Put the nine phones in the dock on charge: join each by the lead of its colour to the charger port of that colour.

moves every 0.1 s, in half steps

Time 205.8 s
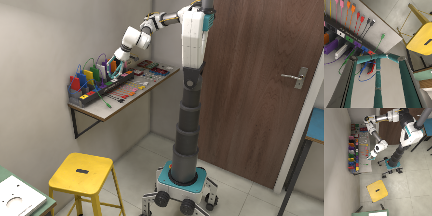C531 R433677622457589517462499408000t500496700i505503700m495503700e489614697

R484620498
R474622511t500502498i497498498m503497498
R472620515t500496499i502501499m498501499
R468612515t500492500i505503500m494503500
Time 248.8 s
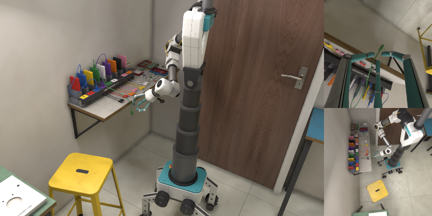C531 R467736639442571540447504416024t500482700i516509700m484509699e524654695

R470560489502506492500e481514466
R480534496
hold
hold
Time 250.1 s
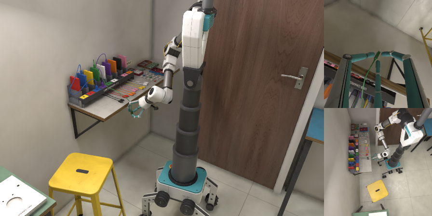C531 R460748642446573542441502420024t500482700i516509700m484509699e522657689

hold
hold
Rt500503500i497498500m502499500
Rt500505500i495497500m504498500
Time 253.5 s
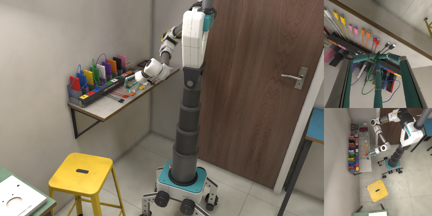C531 R453707649443571542443503418003t500488699i504504698m495503698e518640705

R414440574506496504500e499432552
R410448576506496506500e499434546
R406454576504494506500
R402468574504494504500
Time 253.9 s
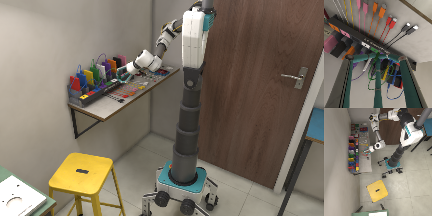C531 R436697664440568543445504417003t500488699i504503698m495503698e517629712

R400482574504496504500t500524490i488481491m514481490
R408508566
R425538552502498502500
R449558535e494506494
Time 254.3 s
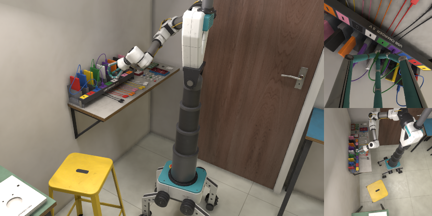C531 R420697676438566543446504416003t500488699i504503698m495503698e516625715

R474564517i489481492m513481491e496514490
R490548506
R498526500
Ri490481492
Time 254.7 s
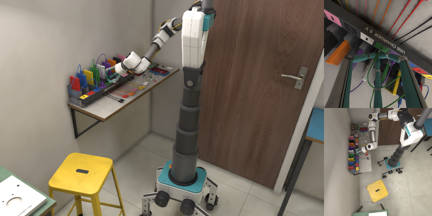C531 R416706679438566542447505415003t500487699i504503698m495503698e515627713

hold
hold
hold
R502506496498500504500t500534485i467481479m534481479
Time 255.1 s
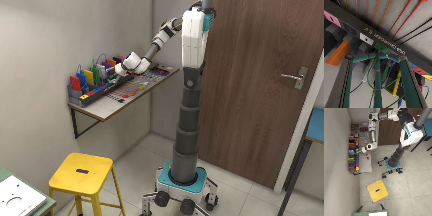C531 R416707679438566542447504415003t500487699i504503698m495503698e515627713

R502512494494500508500t500538482i461478474m539478474
R502514496t500538482i461476474m539477474
R500510496t500536483i462475474m539474473
R498506498m539475474
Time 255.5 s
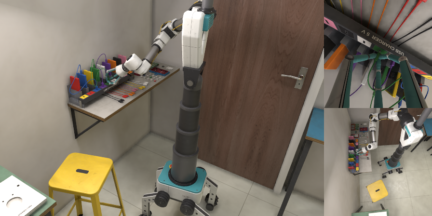C531 R416709678436565541447500415002t500490698i503505697m496504698e517629713

R500504496t500536483
R504504494
hold
R504504494
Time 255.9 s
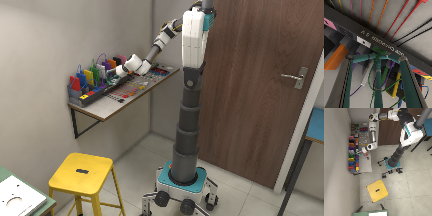C531 R416710678436565541447500415002t500490698i503505697m496504698e517629712

R500504496
R500508496
R500510496
hold
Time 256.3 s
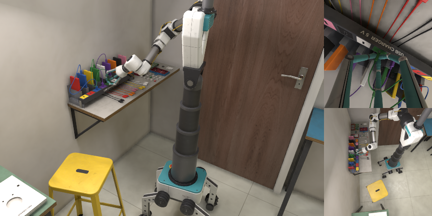C531 R416710678435564541447500415002t500490698i503504697m496504698e517630712

hold
R502508496
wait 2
R502512498
R504514498
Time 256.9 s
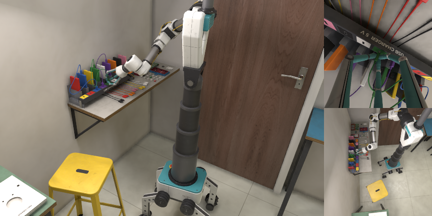C531 R416710678435564541447500415002t500490698i503504697m496504698e517630712

R504518498
R504520498
R502522498
R504524498
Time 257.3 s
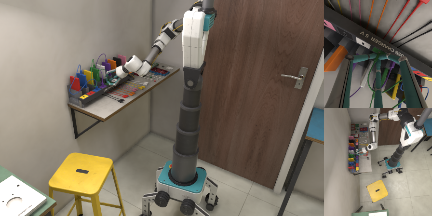C531 R416711679435564541447500415002t500490698i502505697m495504698e517630712

R504526496
R504528496
hold
R502522498
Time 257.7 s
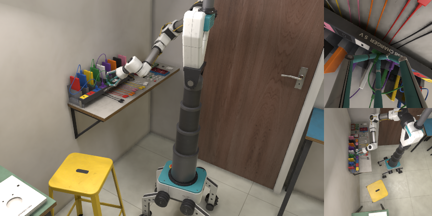C531 R416712678435564541447500415002t500490698i501505696m495504698e517631711

hold
hold
hold
R500512498
R500504496t500528488i472481483m531481482
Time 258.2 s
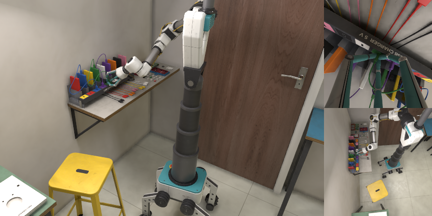C531 R416712678435564541447500415002t500490698i501505696m495504698e517631711

R500498496t500510496i490493495m511493495
R500494496t500499500i500501500m499500500e500488508
R500494496t500499500i501501500m499500500
Rt500499500i501501500m499501500
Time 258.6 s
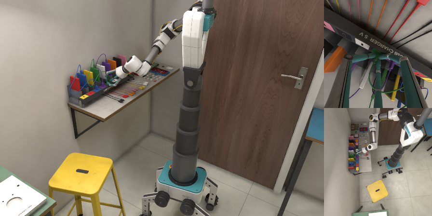C531 R416712678436565541447500415007t500486698i504506697m493505698e517630712

Rt500499500i501501500m499501500
Rt500498500i502501500m498501500
hold
hold
R514482490i502501500m498501500
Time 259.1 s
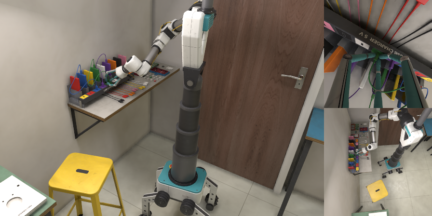C531 R416711678436565540447500415011t500484698i506507697m491507698e516630712

R528466481i506501501m496502500
R543452469t500499501i507501502m495502501
R553446455i506501502
R563442437t500499501i504501501
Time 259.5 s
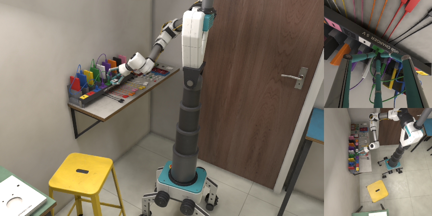C531 R423704673436565540447500415020t500483699i513508699m486509699e518629714

R570440424496504498500t500502500i499499500m501499500e496506494
R570436416486520494500t500505500i497497500m503497500e480514480
R562434417472536485500e467518467
R546438427462550479500t500504500i497498500m503498500e463522459
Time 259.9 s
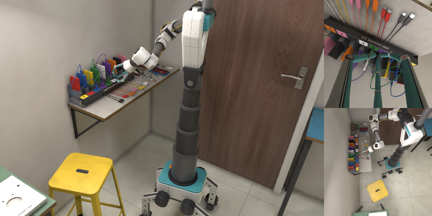C531 R434694660444572541437494423012t500488699i511506699m489506699e516631711

R533446443455560475500t500505500i496498500m504498500e465520461
R523454455451564475500
R517460464451566473500t500504500i496498500m504498500e471502477
R511464468451566473500t500505500i496498500m504498500e466472495
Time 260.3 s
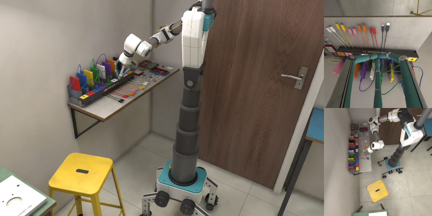C531 R440688652470589533412488454002t500493699i506504699m493504699e510634704

R509468472449566473500m504498500e466442515
R507476474449566475500t500504500i496498500m504498500e475426531
R507490478449564475500t500503499i497498499m503498499e493440534
R496524486457556477500t500506498i494496497m506496497e507474522
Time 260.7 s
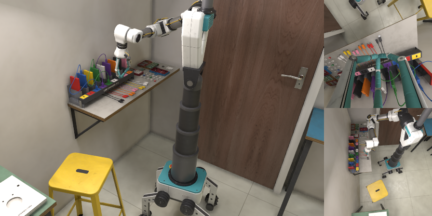C531 R442686647492599512400493493000t500495700i505504700m494504700e505625707

R484560496464544481500i494496497
R472594507478528487500t500502498i497497498m503498498
R468612513t500496499i502501499m498501499
R472618513496504500500t500492500i506503500m495503500
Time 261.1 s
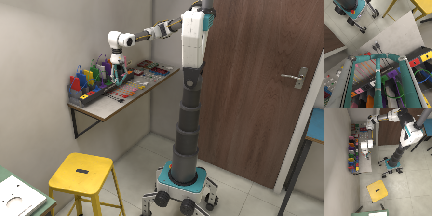C531 R438701647501600500400501510002t500493699i506504699m494504699e507628707

R480614512m495503500
R486594508m496502501
R492572506
R494542502
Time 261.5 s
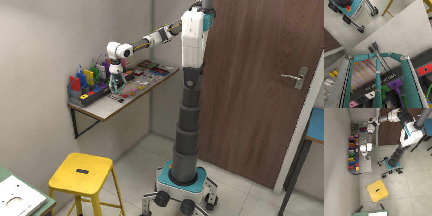C531 R435717649501600500400501510013t500487700i511506699m489506700e508634703

hold
hold
hold
hold
R502518498500502500500
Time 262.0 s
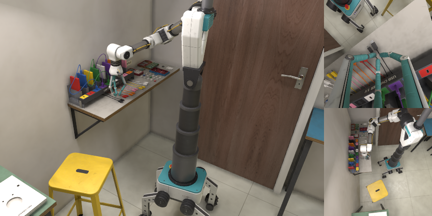C531 R435719649500600500400500510013t500487700i511506699m489506700e508635702

R502536498500504500500
R502544496e502512492
R500540498
R500532498
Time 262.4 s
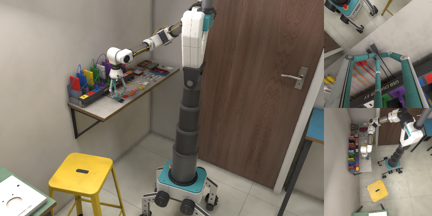C531 R435725649500600500401500511013t500487700i511506699m489506700e509637701

R502528500500502500500
R502518498
hold
hold
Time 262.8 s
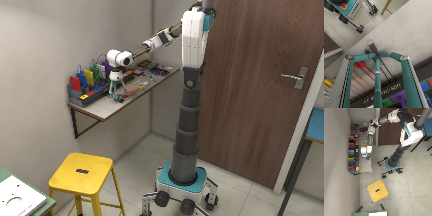C531 R435728649500600500401500512012t500487699i511506699m489506699e509638700

Rt500503500i498499500m502499500
Rt500505500i496498500m504498500
hold
Rt500505500i496498500m504498500
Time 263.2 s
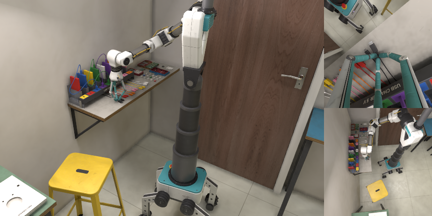C531 R435728649500600500401500512006t500491699i508505699m492504699e509638700

Rt500505500i496498500m504498500
Rt500505500i496497500m504498500
Rt500505500i495497500m505498500
Rt500506500m505497500
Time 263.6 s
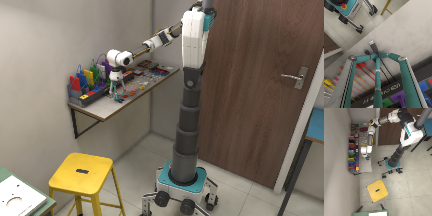C531 R435728649500600500401500512003t500493700i508504700m494503700e509638700

Rt500507499i494497499m506497499
Rt500508499i493496499m507497499
Rt500504499i497498499m504498499
R502510500502500500500t500508497i491494496m508495496
R504508498t500510496i489493495m511494495
R508500496
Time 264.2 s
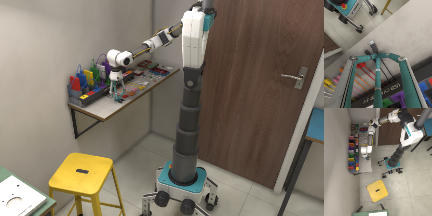C531 R435728649500600500401500512000t500495701i507505700m496503700e509638700

R514488494m510494496
R518478490
R516472488t500509497i490494496m508494496
R512478492t500508497i491494497m508495497
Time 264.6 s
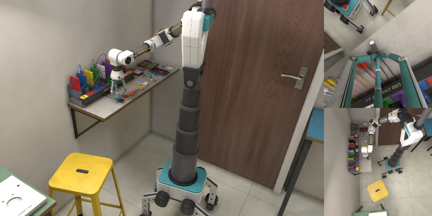C531 R437726648500600500401500512000t500495701i507505701m496503700e510638701

R506486494
hold
hold
hold
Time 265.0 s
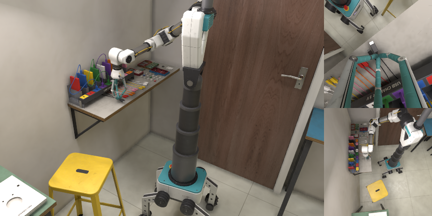C531 R438724648500600500401500512000t500495700i507505701m496503700e510638702

hold
hold
R490490488500502500500
R479482475500508500500
R463482461500514500500
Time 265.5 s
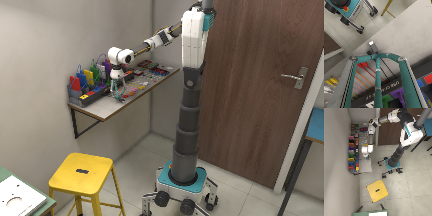C531 R436723646500600500401500513000t500495700i507505701m496503700e508638700

R453490455500520500500
R455502457500520500500
R463516465500518500500
R478526479
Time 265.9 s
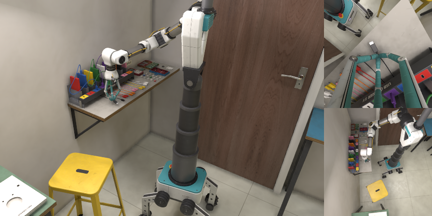C531 R429723639501600500403501524000t500495700i507505701m496503700e502639693

R490530490
R498522496t500504498i494496497m504497498
Rt500497499i500499498m498501499
Rt500492499i504501498m494503499
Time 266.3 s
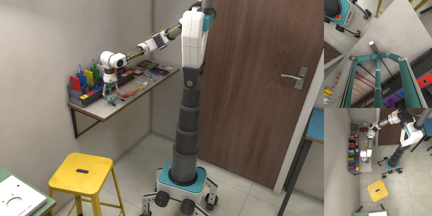C531 R427727638501600500404501526000t500495700i507505701m495503700e501641690

Rt500492500m493504500
Ri504502500m495503500
hold
hold
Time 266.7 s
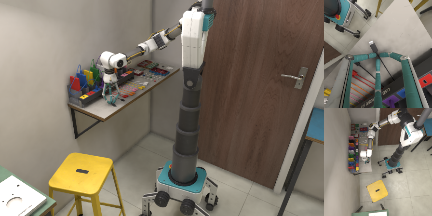C531 R427727638500600500404500526013t500487700i511506699m489507700e501641690

hold
R502498498500502500500
hold
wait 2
R502478498e496486510
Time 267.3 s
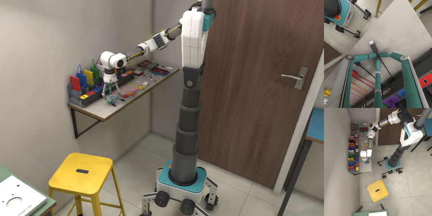C531 R427727638500600500404500527014t500487700i511506699m489507700e502641690

R504458502500498500500
R517444524500488500500
R535444553500478500500
R552450579500468500500
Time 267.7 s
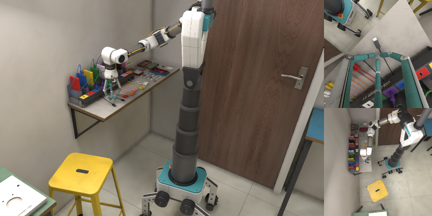C531 R429720642500600500402500522014t500487700i511507699m489507700e503637696

R562460593500462500500
R562474599500460500500
R550486593500464500500
R526508571500474500500
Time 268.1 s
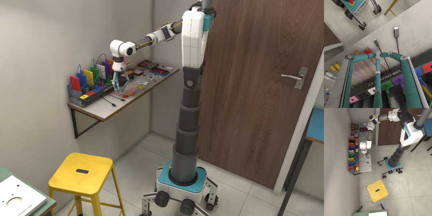C531 R439715658499600499400499500014t500487700i511507699m489507700e515631710

R505524542e514490516
R494524518
R494512506502498498500
hold
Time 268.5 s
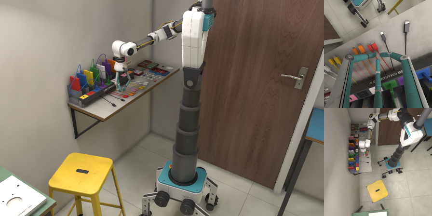C531 R440719664500600499400500494014t500487700i511507699m489507700e516630712

hold
hold
R500516498
R498534498
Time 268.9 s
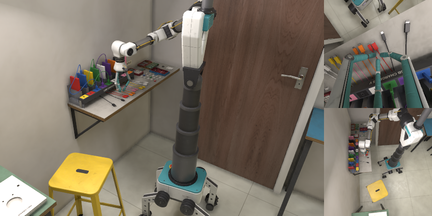C531 R440719664500600500400500493014t500487700i511507699m489507700e516630711

R500544496
R500540496500498502500
R502536496
R502530498
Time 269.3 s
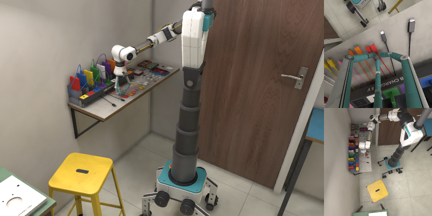C531 R439726664500600500400500493014t500487700i511507699m489507700e516633709

hold
R500508498
Rt500501500
Rt500503500i498499500m502499500
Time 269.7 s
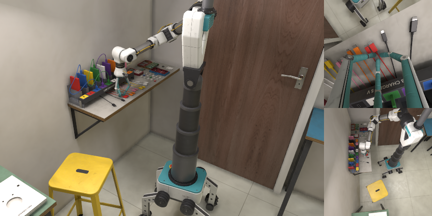C531 R439728664500600500400500493013t500487699i511506699m489506699e516634709

Rt500505500i496498500m504498500
hold
Rt500505500i496498500m504498500
Rt500505500i496498500m504498500
Rm504498500
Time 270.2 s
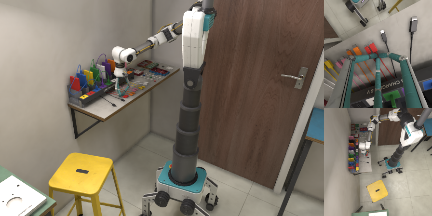C531 R439728664500600500400500493004t500492700i507504700m493504699e516634709

Rt500505500i496497500m504498500
Rt500506500i495497500m505497500
Rm505497500
Rt500507499i494496499m506497499
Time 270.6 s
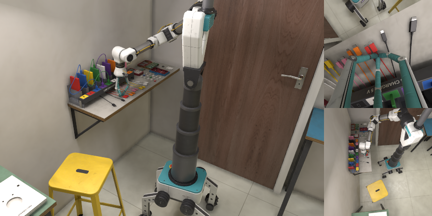C531 R439728664499600500400499493002t500493701i507504701m494503701e516634709

Rt500508499i493496499m507496499
Rt500505498i496497498m504498498
Rt500509497i490494496m509495496
Rt500511496i488493495m511494495
